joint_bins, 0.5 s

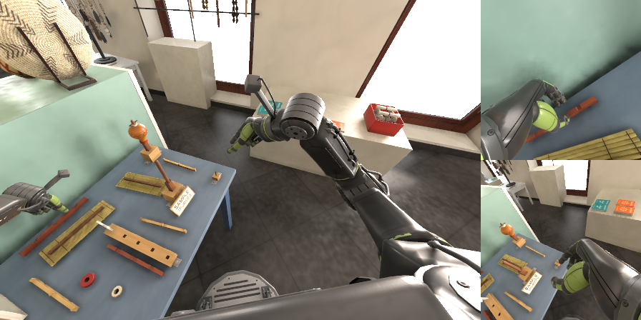R joints 53 28 -35 129 48 -99 98, 445 -35 1107, 3 69 -73, 95 -24 -19, 19, tips 15 23 124, 15 71 125, 6 43 74, -10 40 66, -22 39 60. L joints 61 66 -89 55 -126 43 -105, 488 662 810, 1 0 -100, -49 -87 -1, 22, tips 15 -28 125, 23 -65 125, 6 -65 125, -10 -40 66, -22 -39 59. Torso joints 452. Base. Head -8 48. Camera 102 -9 1420, 66 -10 -74, -14 -99 0

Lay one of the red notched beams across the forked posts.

128 128 128 127 128 129 127 50 128 128 128 128 128 128 128 128 128 128 128 128 128 128 128 111 132 125 125 127 109 136 58 128 128 128 128 128 128 128 128 128 128 128 128 128 128 128 128 128 128 128 128 128
